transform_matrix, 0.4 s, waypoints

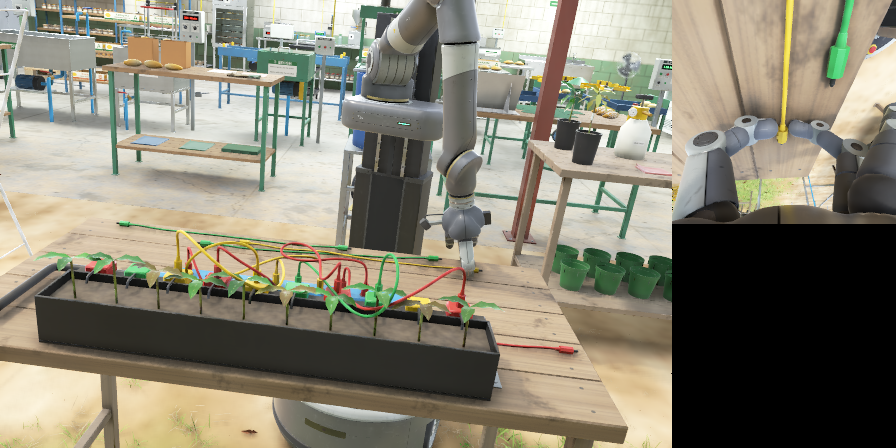R 293 336 5, -15 19 -97, -94 -32 8, 13, tips 0 -20 157, 30 125 157, 0 16 160, -30 125 157. Base. Camera 1640 535 572, -87 -36 -34, -41 91 9
matrix: 0.300 -0.943 -0.146 0.293 -0.928 -0.324 0.185 0.336 -0.222 0.079 -0.972 0.005; gripper: 0.013; thumb: 0.000 -0.020 0.157; index: 0.030 0.125 0.157; middle: 0.000 0.016 0.160; ring: -0.030 0.125 0.157
base: 0.000 0.000 0.000

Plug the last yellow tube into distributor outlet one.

matrix: 0.297 -0.943 -0.153 0.291 -0.929 -0.322 0.184 0.336 -0.223 0.087 -0.971 0.002; gripper: 0.002; thumb: 0.000 -0.016 0.158; index: 0.030 0.124 0.157; middle: 0.000 0.009 0.160; ring: -0.030 0.125 0.156
